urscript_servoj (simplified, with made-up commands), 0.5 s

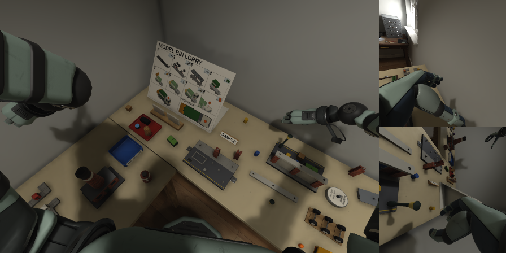R joints 110 37 -4 66 -47 -35 -107, 579 -345 992, 47 2 -88, -3 100 1, 23, tips 12 15 104, 13 64 105, 5 37 62, -9 34 55. L joints 168 -1 -4 139 54 -9 143, 362 450 1242, 66 55 -51, 72 -65 24, 81, tips 13 10 103, 18 -89 104, 3 -89 105, -11 -90 102. Torso joints 844. Base. Head 8 56. Camera 125 7 1565, 55 7 -83, 13 -99 0
right: servoj([1.9283, 0.6441, -0.0666, 1.1511, -0.8222, -0.6130, -1.8724])
right: rq_move(182)
right: set_thumb([0.012, 0.015, 0.104])
right: set_index([0.013, 0.064, 0.105])
right: set_middle([0.005, 0.037, 0.062])
right: set_ring([-0.009, 0.034, 0.055])
left: servoj([2.9371, -0.0205, -0.0765, 2.4238, 0.9384, -0.1535, 2.4899])
left: rq_move(0)
left: set_thumb([0.013, 0.010, 0.103])
left: set_index([0.018, -0.089, 0.104])
left: set_middle([0.003, -0.089, 0.105])
left: set_ring([-0.011, -0.090, 0.102])
set_torso([0.844])
set_base([0.000, 0.000, 0.0000])
set_head([0.1316, 0.9801])

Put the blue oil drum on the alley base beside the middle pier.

right: servoj([2.1815, 0.5469, -0.1898, 1.7733, -0.6282, -0.0752, -1.9325])
right: set_ring([-0.009, 0.034, 0.056])
left: servoj([2.9383, -0.0212, -0.0760, 2.4223, 0.9386, -0.1557, 2.4880])
set_base([0.000, 0.000, -0.0002])
